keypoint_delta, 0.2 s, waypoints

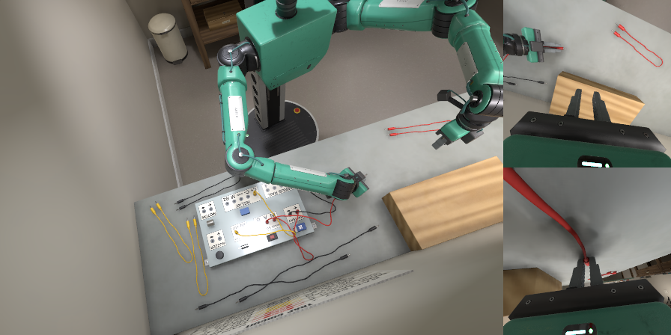R 357 1016 360, 59 70 40, -56 0 83, 10. L 516 737 369, 0 100 1, 89 0 46, 22. Base. Camera 1033, -9 92 39, 100 10 0

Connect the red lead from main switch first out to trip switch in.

R476415491494500509505500492 L499500500501500500501500500
